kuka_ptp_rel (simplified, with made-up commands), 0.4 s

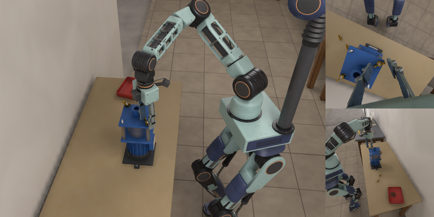R joints 61 52 92 109 -53 81 -154, 460 -4 273, -1 -1 -100, -33 94 -1, 53. Torso joints 357. Base. Camera 649 969 1212, -19 -72 -66, -97 25 0

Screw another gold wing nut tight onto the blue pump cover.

PTP_REL {A1 0.35, A2 0.06, A3 0.37, A4 0.46, A5 -0.30, A6 -0.25, A7 -1.43}
GRIP(29.1)
